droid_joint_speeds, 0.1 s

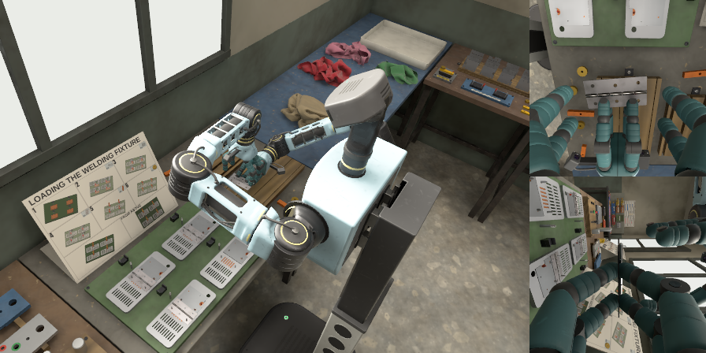R joints 49 60 -85 100 -4 50 56, 402 -67 165, 0 100 0, 0 0 100, 0, tips 19 -5 130, 19 7 131, -19 7 131, -19 -5 131. L joints 100 9 -96 94 -81 85 85, 401 -50 209, 0 1 -100, 100 0 0, 87, tips 19 51 131, 19 -51 131, -19 -51 130, -19 52 131. Torso joints 765. Base. Camera -126 741 1139, 35 -62 -70, -81 -57 10

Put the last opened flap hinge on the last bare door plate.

[0.00, 0.00, 0.00, 0.00, 0.00, 0.00, 0.00, 1.00, 0.000, 0.000, 0.000, 0.000, 0.000, 0.000, 0.000, 0.000, 0.000, 0.000, 0.000, 0.000, -0.14, 0.01, -0.18, 0.09, -0.18, -0.22, 0.47, 0.17, 0.000, 0.014, 0.000, 0.000, -0.014, 0.000, 0.000, -0.022, 0.000, 0.000, 0.016, 0.000, 0.000, 0.000, 0.000, 0.00]
